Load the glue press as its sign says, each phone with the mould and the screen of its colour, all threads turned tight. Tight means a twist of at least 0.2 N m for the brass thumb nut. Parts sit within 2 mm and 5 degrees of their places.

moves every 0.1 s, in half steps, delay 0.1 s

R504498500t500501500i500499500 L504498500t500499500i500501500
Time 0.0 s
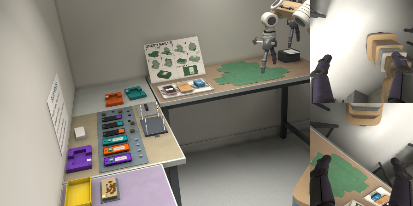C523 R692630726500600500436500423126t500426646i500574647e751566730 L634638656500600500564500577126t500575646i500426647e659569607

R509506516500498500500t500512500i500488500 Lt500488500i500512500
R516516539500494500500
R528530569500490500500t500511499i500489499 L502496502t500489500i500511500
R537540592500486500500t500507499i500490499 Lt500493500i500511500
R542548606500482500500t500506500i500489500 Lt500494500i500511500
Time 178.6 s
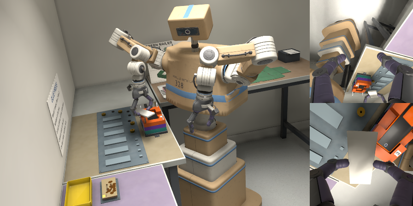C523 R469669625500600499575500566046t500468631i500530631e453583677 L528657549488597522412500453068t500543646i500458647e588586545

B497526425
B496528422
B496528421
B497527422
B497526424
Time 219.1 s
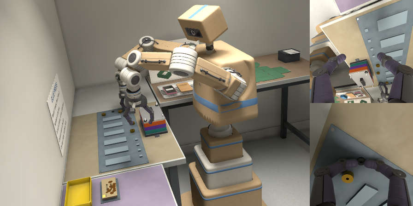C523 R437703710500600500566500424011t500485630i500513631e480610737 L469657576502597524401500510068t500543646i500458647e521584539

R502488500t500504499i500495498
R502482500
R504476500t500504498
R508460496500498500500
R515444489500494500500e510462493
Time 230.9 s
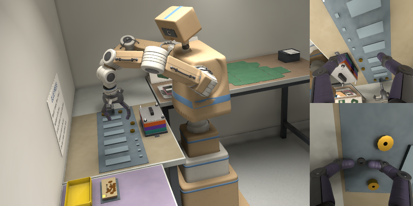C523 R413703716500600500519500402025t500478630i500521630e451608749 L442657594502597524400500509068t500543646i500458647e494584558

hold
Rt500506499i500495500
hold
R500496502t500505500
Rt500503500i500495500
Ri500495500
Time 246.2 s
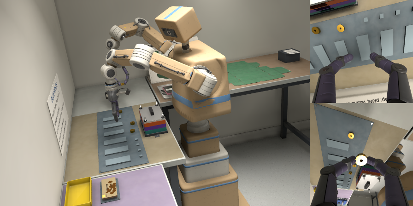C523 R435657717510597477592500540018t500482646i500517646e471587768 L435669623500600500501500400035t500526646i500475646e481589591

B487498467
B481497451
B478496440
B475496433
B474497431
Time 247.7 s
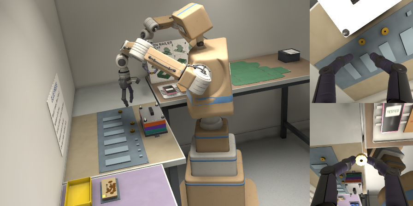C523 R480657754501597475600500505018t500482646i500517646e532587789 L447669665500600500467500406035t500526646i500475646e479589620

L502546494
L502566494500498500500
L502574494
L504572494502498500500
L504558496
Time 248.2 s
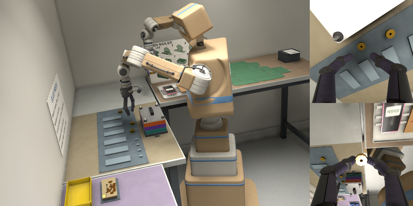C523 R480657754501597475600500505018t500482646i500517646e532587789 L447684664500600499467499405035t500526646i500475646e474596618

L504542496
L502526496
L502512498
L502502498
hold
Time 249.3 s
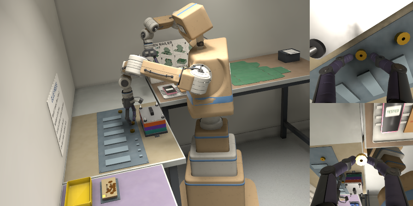C523 R480657754501597475600500505018t500482646i500517646e532587789 L447697664500600500468500405035t500526646i500475646e470606618

L504502498
hold
hold
hold
R503498484502482500500 Lt500495500i500504500
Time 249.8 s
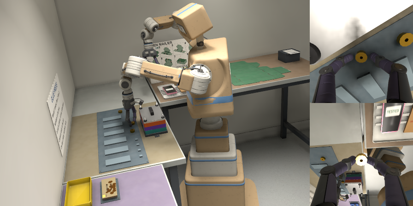C523 R480657754501597475600500505018t500482646i500517646e532587789 L447699664500600500468500405035t500526646i500475646e470607618

R506500470504460500500
R508502456506440502500 Lt500495500
R511502443506424504500 L502498498t500495500i500504500
R513502437506414504500 Lt500495500i500504500
R514502433504408504500 Lt500495500i500504500
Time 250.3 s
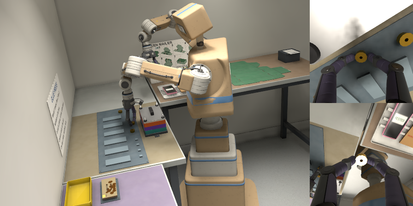C523 R481658744510598482586500551018t500482646i500517646e526583782 L447699664500600500468500405024t500520646i500479646e470607618

R514504433504406506500e468472434 Lt500498499i500503499
R515504435504408508500 Lt500494497i500510496
R517502435502408508500 Lt500489495i500517493
R516502433500408506500 Lt500488495i500518493
R515504435500408506500 Lt500488496
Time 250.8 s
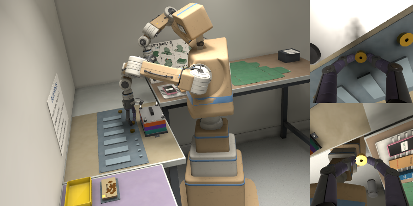C523 R485660726513599499510500600018t500482646i500517646e518575763 L447699664500600500468500405019t500518645i500481645e470607619

R515504435498406508500 L502496498
R517504435496408508500 L502490498
R517504435494408506500e501484452 L502480498
R515502437494408506500e504486454 L504464500
R515502439494410506500 L504446500
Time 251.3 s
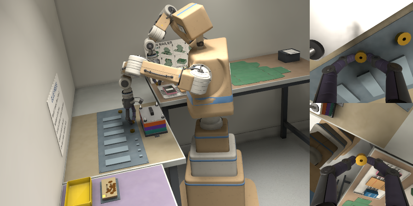C523 R488662710506600505437500578018t500482646i500517646e517572751 L447696664500600500468500405019t500517646i500481645e470606618

R515502443494414504500 L502420498e520448501
R513504447492420502500 L504400496500496500500
R512502453492432500500 L514390491500476500500
R510502463494446500500 L525398487500454500500e531436486
R507500472496460500500 L539426478500432500500e529442474
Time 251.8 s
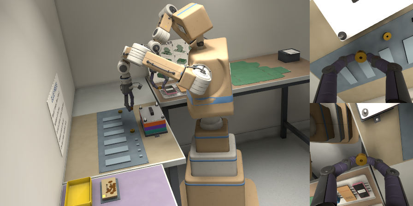C523 R491663697500600501401500517018t500482646i500517646e517570742 L449673663499600501479501402019t500517646i500481645e475593616

R507498482498474500500 L549460473500418498500e518462467
R504498492498486500500 L551480471500410498500e510476461
R502498498 L549486471500410498500e506482462
L547490473500416498500e500492464
L543490476500422498500e496500466
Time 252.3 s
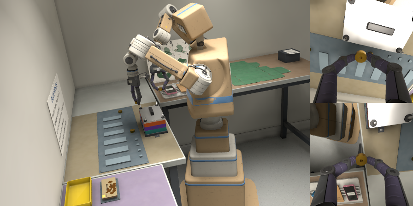C523 R491664693500600500400500500018t500482646i500517646e517570740 L462665655499600500557501418019t500517646i500481645e480582604

L537492478500434498500e497504474
L529494482500448500500e503496482
L521494489500462500500e507490490
L516494493500474498500e506492496
L510496497500486498500
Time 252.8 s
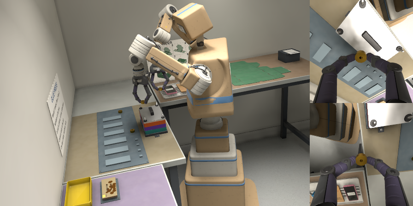C523 R492664693500600500400500500018t500482646i500517646e517570740 L468664651500600500586500450019t500517646i500481645e481580599

hold
hold
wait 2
R504498502 L502498502
L502498504
hold
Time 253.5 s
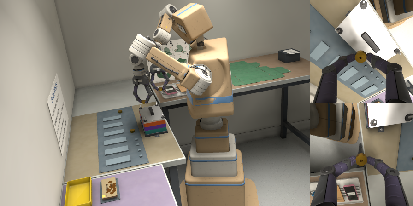C523 R492664693500600500400500500018t500482646i500517646e517570740 L469664651500600500587500451019t500517646i500481645e481580599

R502496502
hold
hold
B500502505
R502498500 B502506519
B504512537
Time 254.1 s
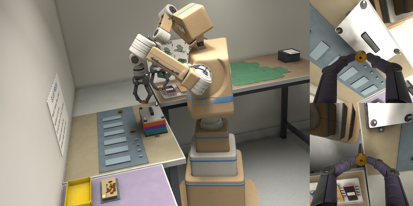C523 R491664692500600500400500498018t500482646i500517646e515570739 L469664649500600500588500453019t500517646i500481645e482580597

B505516549
L502498494 B505517552
B504513542
B503508524
hold
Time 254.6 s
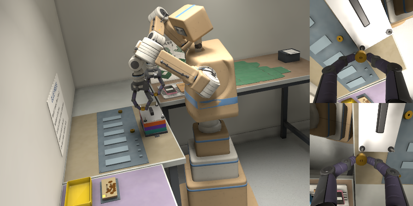C523 R484664673500600500401500483018t500482646i500517646e501570725 L469664628500600501594500467019t500517646i500481645e490580579

hold
hold
hold
R502500498 L502502498
R502518500 L504518498
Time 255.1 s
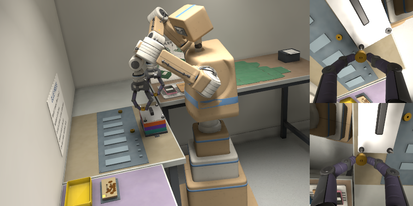C523 R484664674500600500401500483018t500482646i500517646e501570725 L469664628500600500595500467019t500517646i500481645e490580579

R502536500 L504536498
R502540500 L502538498
R502532500 L502530500
R502524502 L504524502
R504520502 L504522502
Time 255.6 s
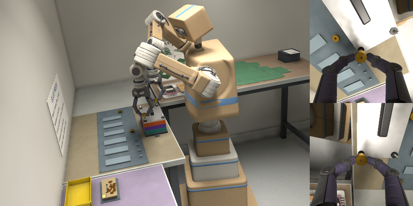C523 R484672674500600500401500483018t500482646i500517646e497574722 L469672628500600500594500467019t500517646i500481645e487585579

R502520500 L502520500
R502518500 L502518500
R502512500 L502512500
hold
hold
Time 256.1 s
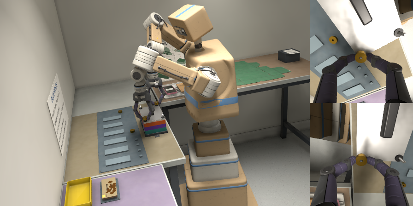C523 R484677674500600500401500483018t500482645i500517646e494576721 L469677628500600500595500467019t500517645i500481645e485588579

hold
hold
R502500500500522500500 L502498500500522500500
R502500500500548500500 L502498500500548500500e504492506
R502500500500580500500 L502498500500578500500
R500500500500606500500 L502498500500602502500
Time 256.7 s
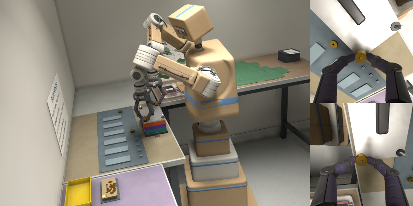C523 R484677674500600500401500515018t500482645i500517646e493577722 L469677628500600500579500439019t500517645i500481645e486586580

R500500498500616500500e488514503 L502500500500610502500e508488506
R500500500500618500500 L502500498500612500500
R500500500500620502500 L502498500500616500500
R500500500500618500500 L502498500500612500500e509486510
R500500500500622500500 L502500500500614500500
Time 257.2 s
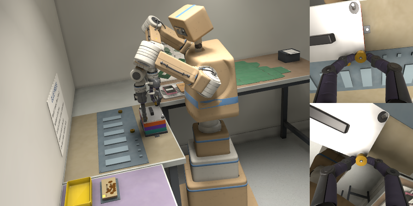C523 R484677674500600500455500589018t500482645i500517646e491580723 L469677628500600501499501400019t500517645i500481645e487584580

R500500500500620500500 L502500500498614500500
R500500502500620502500e490512503 L502498500500614500500
R500500502500622502500 L502498500500616500500
R500500502500618500500 L502500500500612502500e511486513
R500500502500622500500 L502500500500614502500
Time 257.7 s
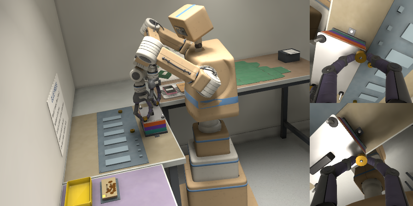C523 R484677674500600500557500582018t500482645i500517646e488583724 L469677628500600500414500449019t500517645i500481645e490580583

R500500502500620500500 L502498500500614500500
R500500502500620500500e492514502 L502498500498614500500e511488515
R502500502500620500500 L502500500498612500500
R502500504500620500500 L502500500500614502500
R502500502500620500500 L502498500500614500500
